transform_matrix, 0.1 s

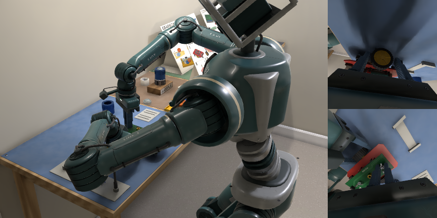R 443 35 97, 1 0 -100, 88 -47 1, 11. L 400 103 34, 0 -54 -84, 100 0 -1, 70. Base. Camera -257 911 745, 47 -75 -47, -85 -52 0
right matrix: 0.472 0.881 0.011 0.443 0.882 -0.472 -0.002 0.035 0.004 0.010 -1.000 0.097; gripper: 0.011
left matrix: -0.007 1.000 -0.004 0.400 0.838 0.004 -0.545 0.103 -0.545 -0.007 -0.838 0.034; gripper: 0.070
base: 0.000 0.000 0.000

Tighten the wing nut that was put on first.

right matrix: 0.829 0.560 0.018 0.444 0.560 -0.829 -0.005 0.035 0.012 0.014 -1.000 0.097; gripper: 0.000
left matrix: -0.007 1.000 -0.004 0.400 0.839 0.004 -0.545 0.103 -0.545 -0.007 -0.839 0.034
